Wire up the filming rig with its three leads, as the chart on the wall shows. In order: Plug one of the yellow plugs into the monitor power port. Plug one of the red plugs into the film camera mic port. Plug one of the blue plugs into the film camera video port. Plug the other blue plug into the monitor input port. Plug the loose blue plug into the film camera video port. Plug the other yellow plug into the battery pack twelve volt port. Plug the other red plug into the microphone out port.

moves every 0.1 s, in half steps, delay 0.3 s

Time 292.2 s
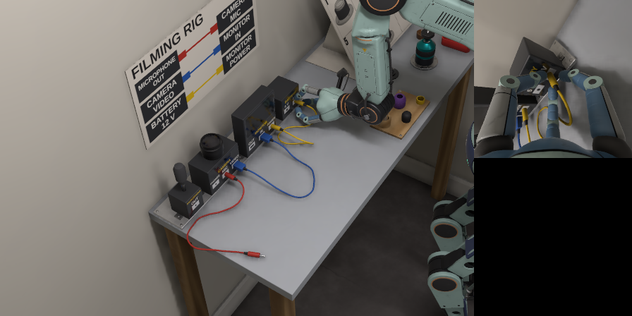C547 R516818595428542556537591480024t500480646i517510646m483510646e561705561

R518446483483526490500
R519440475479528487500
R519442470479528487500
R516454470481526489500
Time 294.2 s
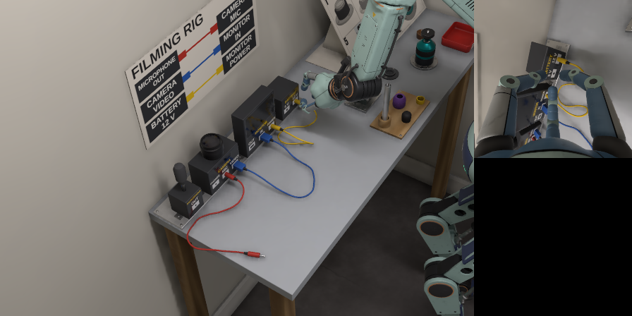C547 R518799580455564562537577447025t500479646i518510646m482510646e576677543

B513531499
B514533500
B515535500
B516537500
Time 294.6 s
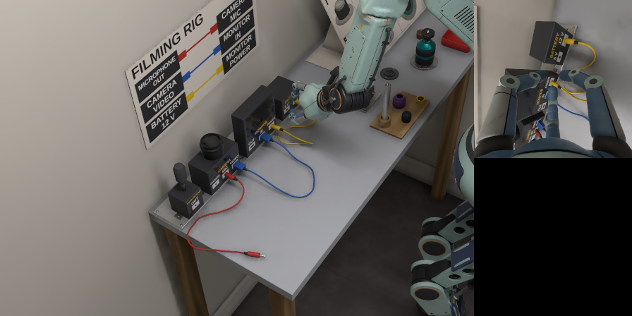C547 R511799570456564562537577447025t500479646i518510646m482510646e567677532

B517538500
B517538500
R500500500 B516537499
B516537499
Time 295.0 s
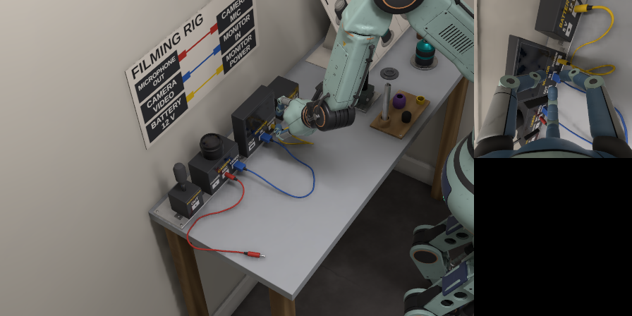C547 R500799556455564562537577447025t500479646i518510646m482510646e557677518

B516536500
B515535500
B514534500
B514532500
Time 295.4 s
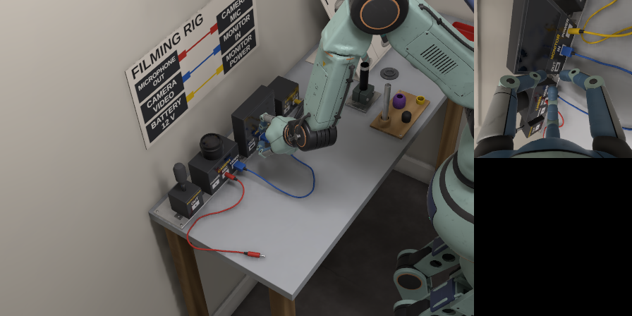C547 R489799542456564562537577447025t500479646i518510646m482510646e546677504

B513530500
B512527499
B510524499
B509520500
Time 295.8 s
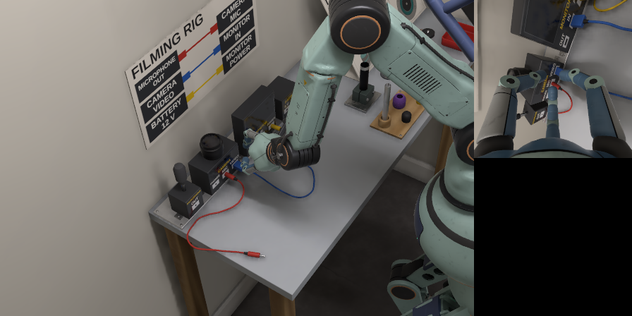C547 R479799530456564563537577447025t500479646i518510646m482510646e536677492

B507517500
B506513500
B504509500
B502505500
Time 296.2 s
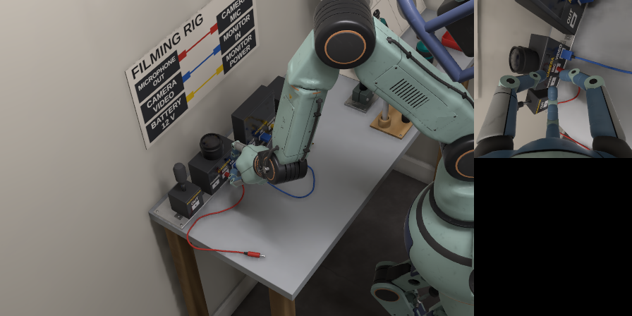C547 R473799522456564563537577447025t500479646i518510646m482510646e530677484

hold
hold
hold
hold
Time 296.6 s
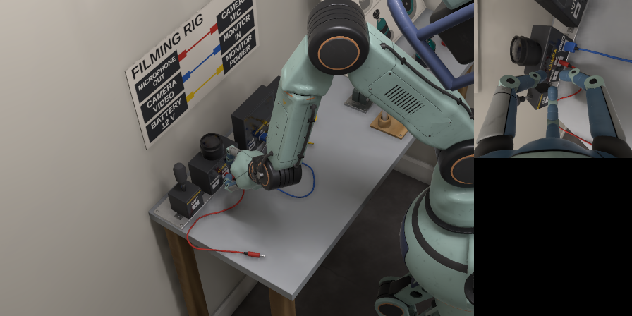C547 R471799520456564563537577447025t500479646i518510646m482510646e528677482

hold
R507486485499504503500
R513472469500510507500
R512474460500524514500
R507486457502542521500
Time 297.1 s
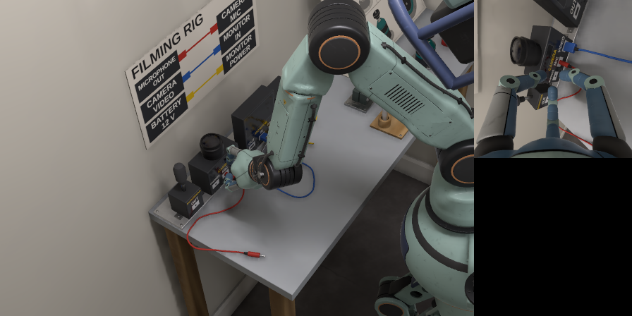C547 R472799520456564563536577447025t500479646i518510646m482510646e529676481

R501494458502550521500
R499498460501550519500
R498500462499550520500
R497502463499552520500
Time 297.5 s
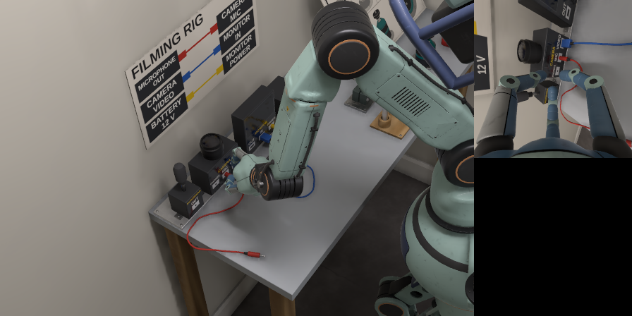C547 R474794510466558574510580441025t500479646i518510646m482510646e528677473

R495504467498552518500
R491506470497550517500
R491506472494552516500
R491506472493552515500
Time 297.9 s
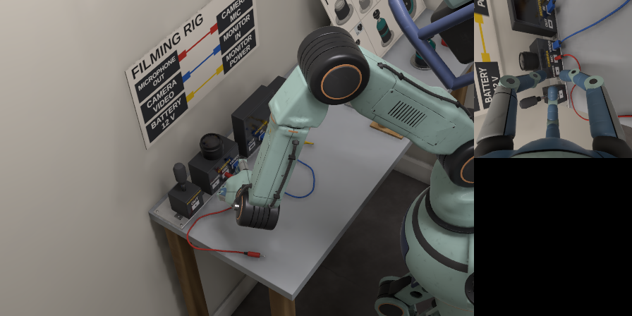C547 R474794502488556582475578443025t500479646i518510646m482510646e522684465

R490508475492550513500
R489508476490550514500
R488508479489552512500
R489508481488552511500
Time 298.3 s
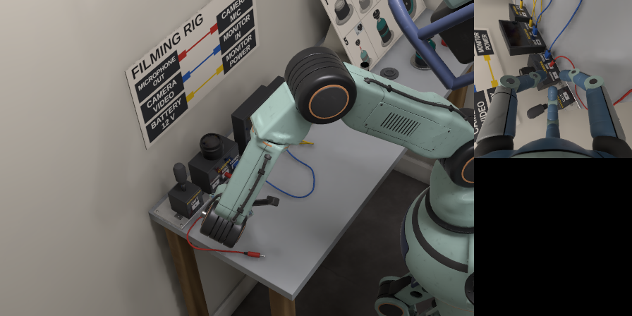C547 R473795497511559580449572453025t500479646i518510646m482510646e517691464

R488508482487550509500
R488510482485550506500
R486510483483550504500
R484512484482552502500
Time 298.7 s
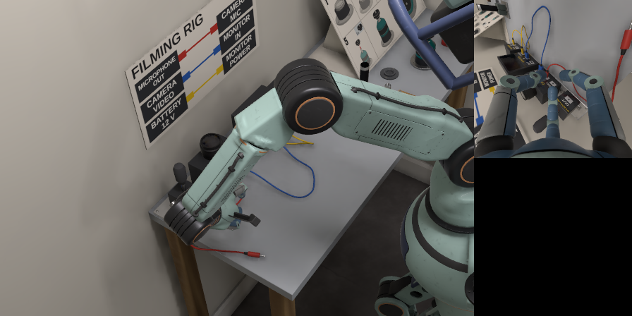C547 R472797491534568565427563472025t500479646i518510646m482510646e512697466

R487514485481552501500
R487514485480550499500
R485514486478550496500
R487516487475548495500
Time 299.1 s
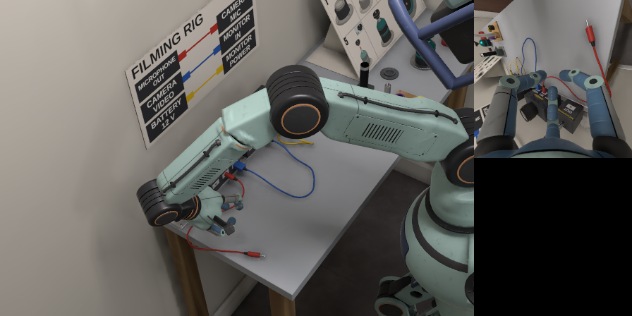C547 R469800487553576539419559495025t500479646i518510646m482510646e507705472

R488520489473548492500
R491524487473544489500
R497532485480530489500
R504536485486516490500
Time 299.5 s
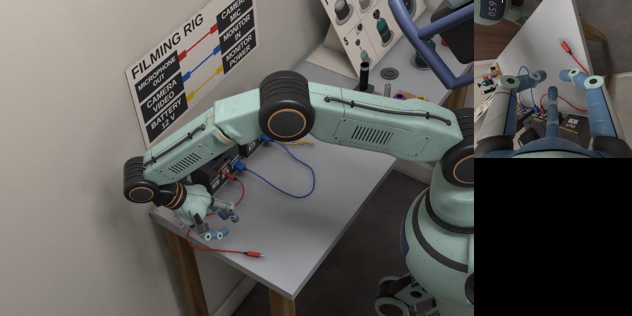C547 R466803482563577503423562514025t500479646i518510646m482510646e503716481

R507524488493508493500
hold
hold
R501502502
